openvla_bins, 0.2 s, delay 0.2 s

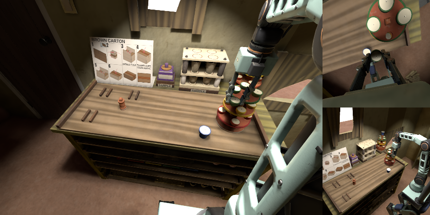R 288 -36 543, 0 71 71, 97 17 -18, 38. Base. Head 8 45. Camera 606, 0 -71 -71

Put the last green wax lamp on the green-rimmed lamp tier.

145 118 133 128 128 128 51 128 128 128 128 128
